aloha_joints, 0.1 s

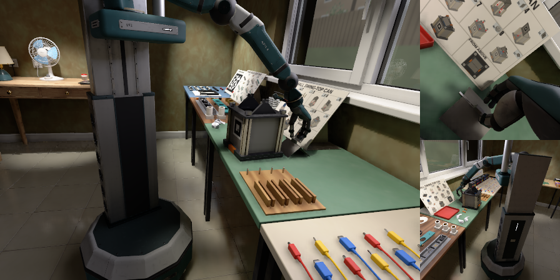R joints -54 96 41 15 -13, 452 560 785, 3 -19 -98, 42 89 -16, 22, tips 15 28 124, 23 65 125, 6 65 125. Torso joints 829. Base. Camera 941 -287 1095, -74 57 -36, 60 80 5
[-0.949, 1.673, 0.710, 0.264, -0.221, 0.23, 0.015, 0.028, 0.124, 0.023, 0.065, 0.125, 0.006, 0.065, 0.125, 0.829, 0.000, 0.000, 0.000]

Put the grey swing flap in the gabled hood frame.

[-0.950, 1.753, 0.605, 0.285, -0.221, 0.23, 0.015, 0.028, 0.124, 0.024, 0.066, 0.126, 0.006, 0.065, 0.125, 0.829, 0.000, 0.000, 0.000]
